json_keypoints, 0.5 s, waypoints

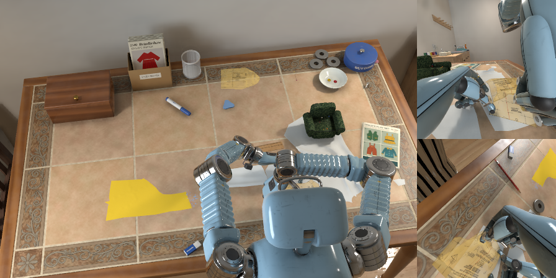R 404 -69 40, 2 -71 -71, -3 71 -71, 0, tips 18 80 126, 18 94 128, 7 69 81, -10 64 58, -22 62 51. L 493 -114 18, -59 -15 -79, -9 99 -13, 21, tips 17 -58 128, 16 -121 127, 7 -69 82, -9 -63 72, -20 -61 63. Camera -344 242 1575, 57 -4 -82, -12 -99 -4
{"right": {"points": [401.5, 15.8, 124.8, 404.6, -76.2, 47.2, 404.0, -62.1, 33.0], "thumb": [18.4, 80.1, 126.0], "index": [18.3, 94.5, 127.8], "middle": [6.8, 69.0, 81.0], "ring": [-9.8, 64.2, 57.7], "little": [-21.8, 62.2, 51.2]}, "left": {"points": [564.1, -95.2, 113.2, 491.4, -93.7, 15.6, 495.0, -133.8, 20.7], "thumb": [17.1, -57.6, 127.6], "index": [16.3, -120.6, 127.3], "middle": [6.7, -68.7, 81.8], "ring": [-9.0, -62.9, 71.8], "little": [-20.4, -60.5, 63.1]}}

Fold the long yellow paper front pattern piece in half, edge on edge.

{"right": {"points": [398.1, 14.1, 126.0, 407.3, -76.0, 46.6, 406.1, -61.7, 32.7], "thumb": [17.2, 87.5, 123.1], "index": [20.0, 85.2, 124.5], "middle": [7.5, 68.1, 77.4], "ring": [-9.8, 63.9, 58.3], "little": [-21.1, 62.1, 51.4]}, "left": {"points": [565.1, -88.7, 111.2, 491.6, -92.5, 14.2, 498.2, -132.3, 19.3], "thumb": [15.6, -57.1, 127.4], "index": [16.3, -120.8, 127.4], "middle": [6.9, -68.4, 81.2], "ring": [-9.1, -62.9, 71.8], "little": [-20.3, -61.3, 62.4]}}
